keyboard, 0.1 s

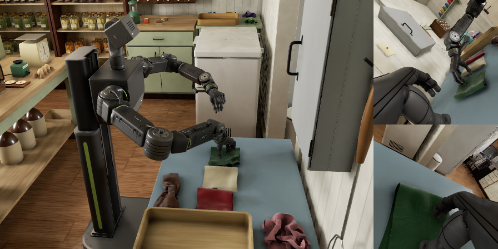R 143 884 1367, 0 100 0, 64 0 77, 46, tips 13 10 104, 20 68 105, 5 69 105, -8 34 55, -18 33 50. L 132 789 1621, 18 82 -54, -27 57 77, 40, tips 13 -13 105, 20 -65 105, 5 -66 106, -8 -34 56, -18 -33 50. Base. Camera 1675, -1 47 88, 100 3 0

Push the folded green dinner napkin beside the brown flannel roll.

-
